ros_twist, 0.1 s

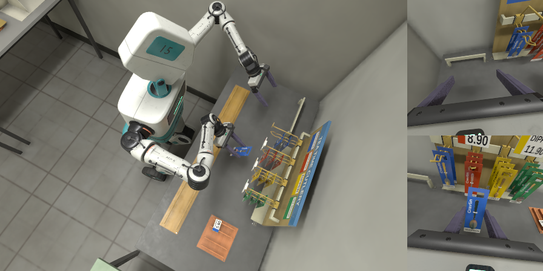R 502 -35 147, 77 -11 -63, -13 -99 1, 54. L 557 303 217, 71 -9 -70, -12 -99 0, 128. Base. Camera 385 -461 1311, -7 35 -93, 94 34 5

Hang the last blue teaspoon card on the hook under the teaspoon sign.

right_twist: {linear: {x: 0.083, y: 0.174, z: 0.046}, angular: {x: -0.08, y: -0.72, z: -0.03}}
right_gripper: {position: 0.052}
left_twist: {linear: {x: 0.000, y: 0.000, z: 0.000}, angular: {x: 0.00, y: 0.00, z: 0.00}}
left_gripper: {position: 0.128}
cmd_vel: {linear: {x: 0.000, y: 0.000}, angular: {z: 0.00}}
